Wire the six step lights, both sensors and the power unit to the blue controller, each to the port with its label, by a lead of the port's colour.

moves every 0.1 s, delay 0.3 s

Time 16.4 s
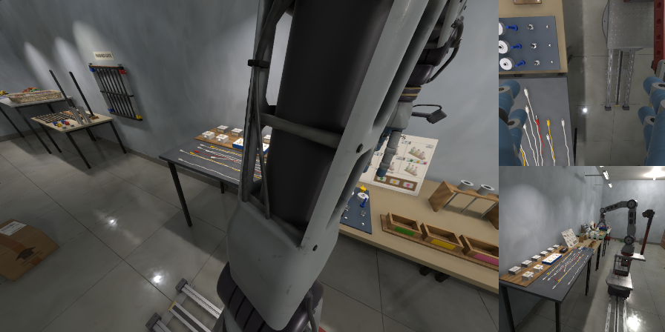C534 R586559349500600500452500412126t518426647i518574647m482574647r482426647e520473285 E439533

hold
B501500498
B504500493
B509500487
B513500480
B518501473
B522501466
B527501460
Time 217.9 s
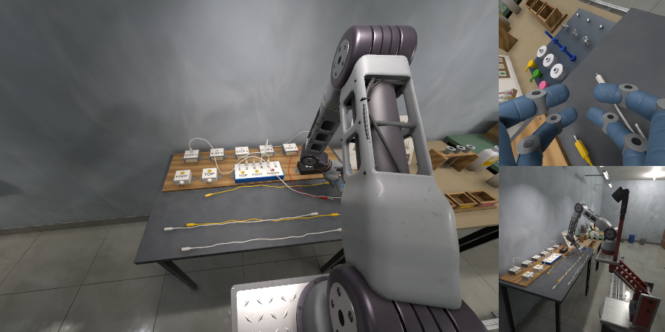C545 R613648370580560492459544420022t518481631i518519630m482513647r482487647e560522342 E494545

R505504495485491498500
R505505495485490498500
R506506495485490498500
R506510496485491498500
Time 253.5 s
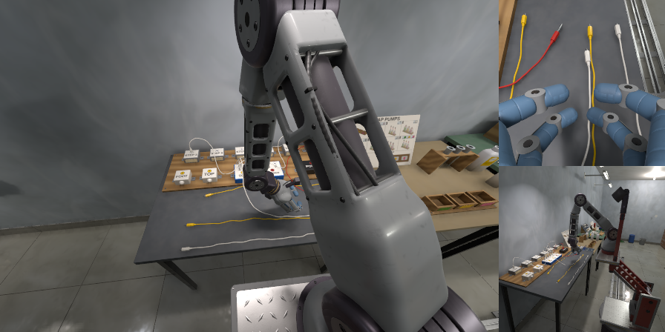C545 R549646341566574510512502401022t518481631i518519630m482513646r482487646e513507324 E494545

R500500500
hold
R501500500500500499500
R508501500501500496500
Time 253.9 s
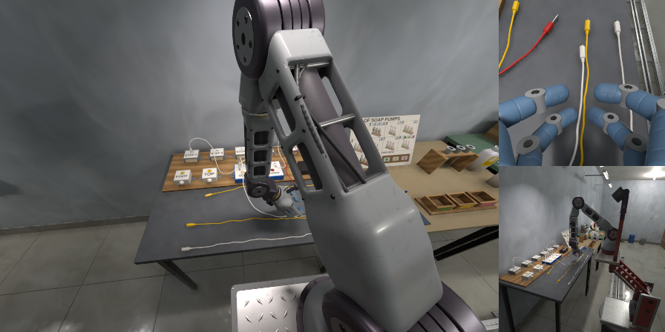C545 R549651340566574509515500401022t518481631i518519630m482513646r482487646e512510327 E494545

R518502501501500493500
R529503502501500489500
R535504503502500485500
R536509505503499484500
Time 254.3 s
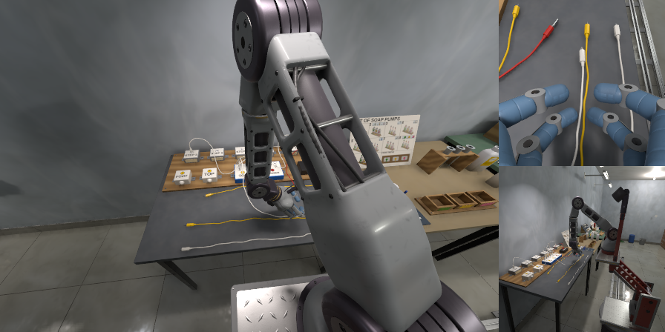C545 R553651340570571510515500401022t518481631i518519630m482513646r482487646e512513329 E494545

R532514505503498486500
R521518503502498491500
R509517500501499495500
R502511500501499498500
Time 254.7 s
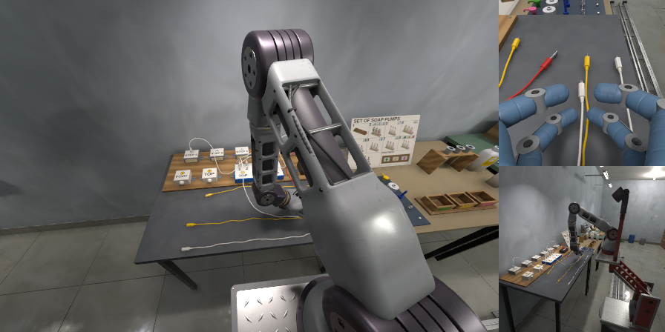C545 R569655342583554513515500401022t518481631i518519630m482513646r482487646e515527339 E494545

hold
hold
hold
Rm500495500r500505500
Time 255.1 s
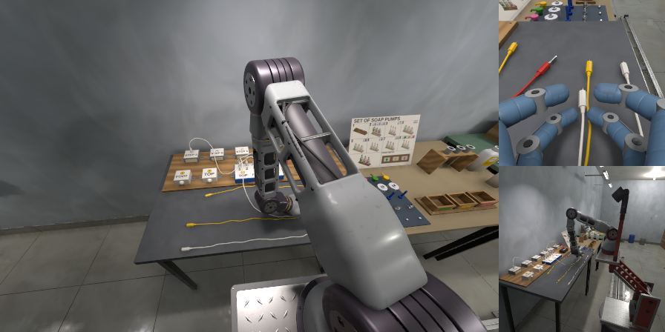C545 R571659342586550515517500401022t518481631i518519630m482513646r482487646e515534343 E494545

hold
hold
Rm500498500r500502500
hold
hold
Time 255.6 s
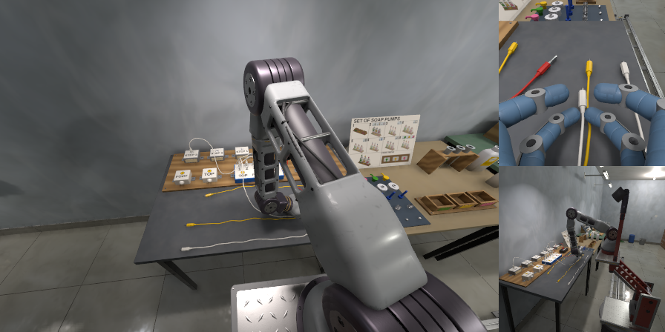C545 R571659342585550515517500401022t518481631i518519630m482508646r482492646e515534343 E494545

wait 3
R509502501499500504500
R519505503499500508500
R524507503499501509500
R521509503498500508500
R513510502499500506500
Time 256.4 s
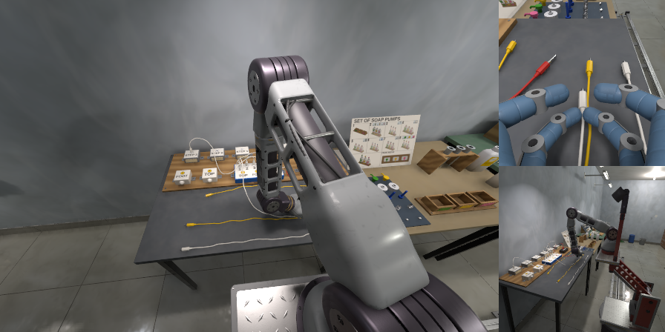C545 R575660343582555514517500401022t518481631i518519630m482508646r482492646e521532344 E494545

R504510502
R499507506
R498502510
R497496510m500498500
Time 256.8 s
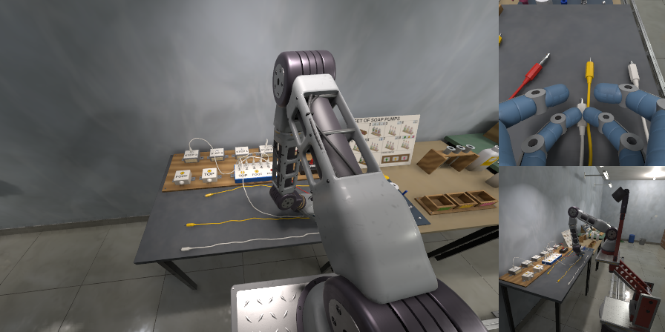C545 R581665344578562513516500401022t518481631i518519630m482508646r482492646e531532346 E494545

R496491506500500498500m500496500
R489490501501500495500
R482493498501500492500m500499500
R480495497501500491500m500501500
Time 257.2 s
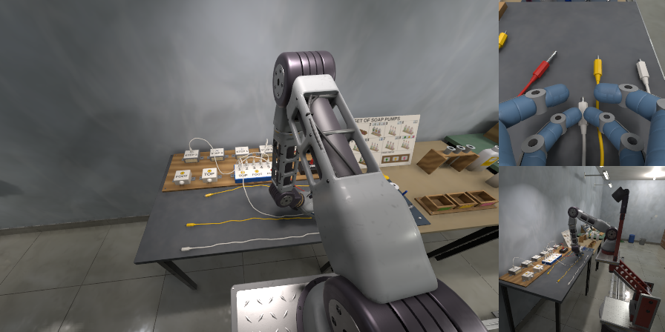C545 R580663347578561513516500401022t518481631i518519630m482508647r482492646e530531345 E494545

R482497498501500492500
R489498498
hold
hold
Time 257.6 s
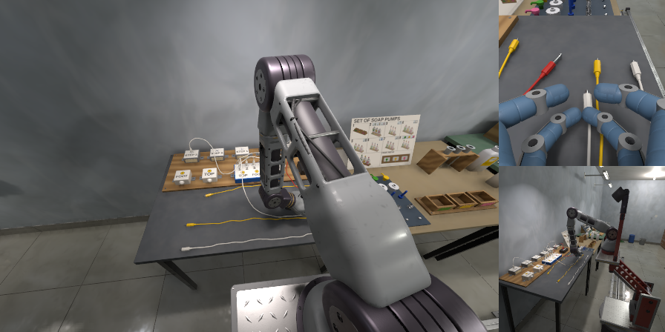C545 R572661346585551514516500401022t518481631i518519630m482508647r482492646e518534344 E494545

hold
hold
Rm500505500r500495500
hold
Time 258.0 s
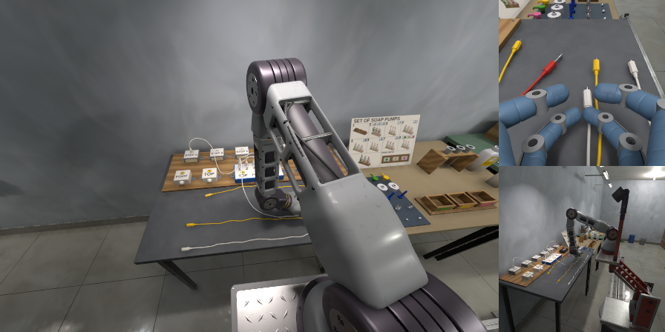C545 R571660346585550514516500401022t518481631i518519630m482508647r482492646e516534343 E494545

hold
hold
hold
hold
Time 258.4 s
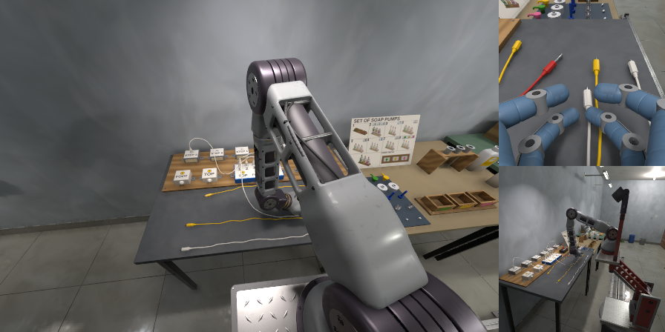C545 R571660346585550514516500401022t518481631i518519630m482512647r482488646e516534343 E494545

hold
hold
hold
Rm500495500r500505500
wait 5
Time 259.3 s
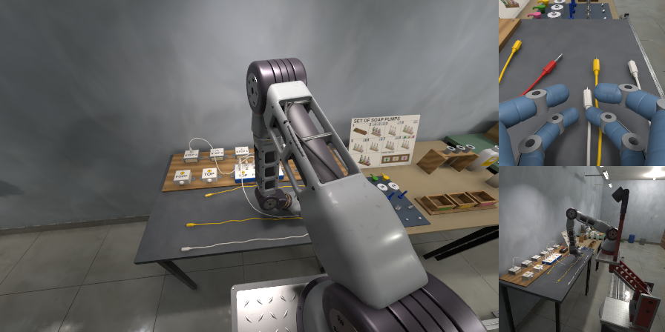C545 R571660346585550514516500401022t518481631i518519630m482509647r482491647e516534343 E494545

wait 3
R508501500500499503500
R517502499499499506500
R522504498499499508500
R520506499499498509500
R513508499499499506500
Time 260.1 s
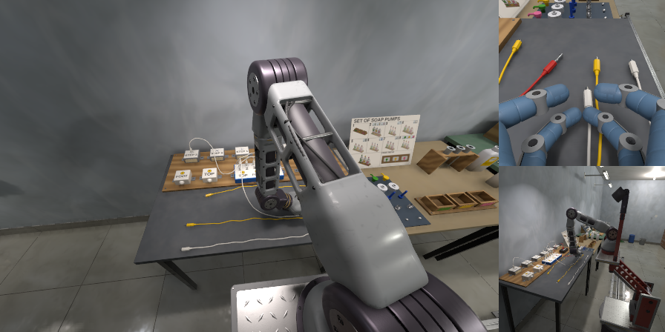C545 R573661346584553515517500401022t518481631i518519630m482508647r482492646e521533344 E494545

R505509500
R500507504
R498502507
R496496506501500499500m500500499
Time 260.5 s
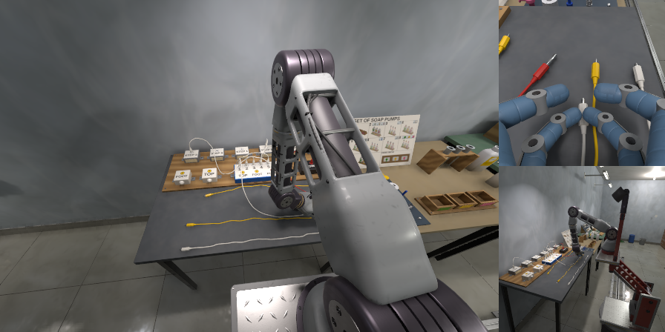C545 R580664345578561515518500402022t518481631i518519630m482508647r482492646e530532346 E494545

R494490502501500498500m500499498
R488490498501500495500
R483494496501500492500m500500501
R481497497501500492500m500500501
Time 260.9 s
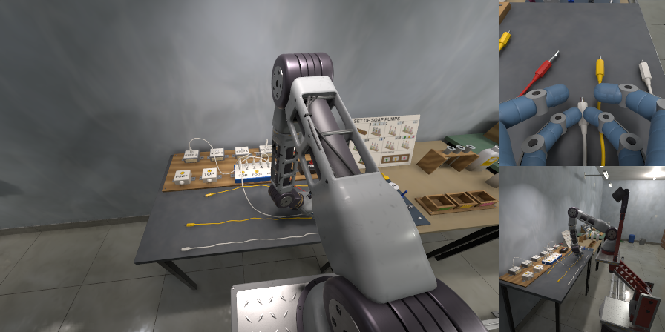C545 R579664347578560515518501402022t518481631i518519630m482508647r482492646e529531345 E494545

R484497498501500493500m500500501
R491498498
hold
hold
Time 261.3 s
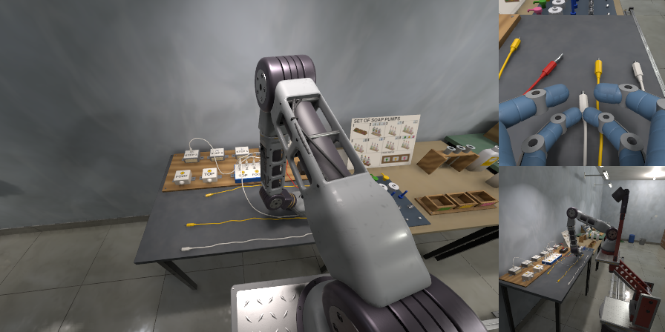C545 R572661346584552516518500402023t518481631i518519630m482508647r482492646e517534343 E494545

hold
Rm500505500r500495500
hold
hold
hold
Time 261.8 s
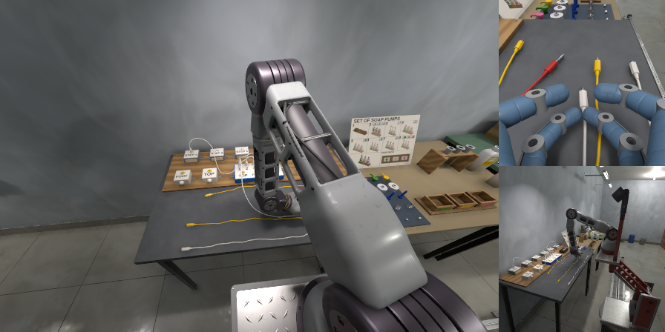C545 R571660346585550516518500402022t518481631i518519630m482508647r482492646e516535343 E494545

hold
hold
hold
hold
hold
